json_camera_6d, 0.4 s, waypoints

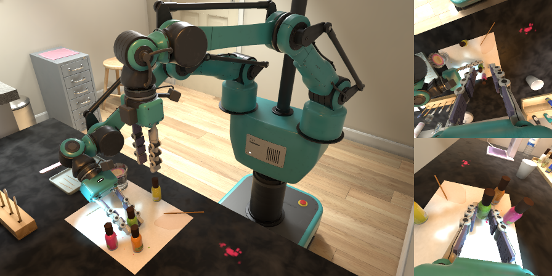R -197 222 805, 68 71 -17, -61 42 -68, 25. L -138 51 724, -1 84 54, 76 35 -54, 35. Camera 644, 1 -84 -54
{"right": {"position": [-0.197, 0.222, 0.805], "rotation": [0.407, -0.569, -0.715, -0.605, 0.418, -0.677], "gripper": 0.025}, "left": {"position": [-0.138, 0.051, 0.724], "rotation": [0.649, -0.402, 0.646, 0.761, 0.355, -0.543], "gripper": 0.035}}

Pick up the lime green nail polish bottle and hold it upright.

{"right": {"position": [-0.164, 0.166, 0.791], "rotation": [0.402, -0.565, -0.720, -0.612, 0.419, -0.671], "gripper": 0.000}, "left": {"position": [-0.138, 0.051, 0.724], "rotation": [0.983, -0.094, 0.160, 0.185, 0.529, -0.828], "gripper": 0.035}}
